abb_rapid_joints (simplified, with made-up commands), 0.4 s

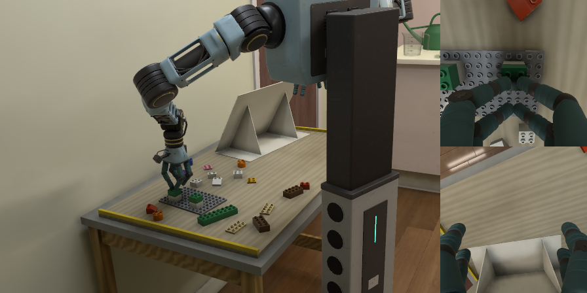R joints 71 82 -84 130 79 -82 -41, 352 -298 1048, 0 0 -100, 0 100 0, 112, tips 19 -66 131, 19 66 131, -19 66 131, -19 -66 131. L joints 43 57 -83 94 -121 60 57, 397 294 830, 1 1 -100, 97 23 1, 6, tips 18 11 130, 19 -11 130, -19 -7 129, -19 7 128. Torso joints 849. Base. Camera -916 1060 1465, 77 -55 -32, -60 -79 -7
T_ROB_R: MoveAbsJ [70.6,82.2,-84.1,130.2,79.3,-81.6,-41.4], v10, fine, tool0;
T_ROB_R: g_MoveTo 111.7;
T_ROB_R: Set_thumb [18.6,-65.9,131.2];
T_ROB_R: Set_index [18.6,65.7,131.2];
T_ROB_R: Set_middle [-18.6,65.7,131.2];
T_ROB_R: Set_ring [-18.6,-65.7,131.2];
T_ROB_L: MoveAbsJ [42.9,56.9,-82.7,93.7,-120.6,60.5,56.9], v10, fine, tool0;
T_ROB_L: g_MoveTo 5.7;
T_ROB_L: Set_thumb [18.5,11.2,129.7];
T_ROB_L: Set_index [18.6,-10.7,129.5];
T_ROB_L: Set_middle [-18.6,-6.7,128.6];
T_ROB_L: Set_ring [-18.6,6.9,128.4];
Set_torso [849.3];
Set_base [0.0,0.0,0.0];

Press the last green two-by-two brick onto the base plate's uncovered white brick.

T_ROB_R: MoveAbsJ [70.5,82.5,-84.1,130.4,79.2,-81.5,-41.4], v10, fine, tool0;
T_ROB_L: MoveAbsJ [45.3,57.9,-83.3,96.6,-119.3,62.0,58.0], v40, fine, tool0;
T_ROB_L: g_MoveTo 19.2;
T_ROB_L: Set_thumb [18.5,17.2,131.7];
T_ROB_L: Set_index [18.6,-18.3,131.4];
T_ROB_L: Set_middle [-18.6,-15.5,131.5];
T_ROB_L: Set_ring [-18.6,15.7,131.2];
Set_base [0.0,-0.2,0.0];
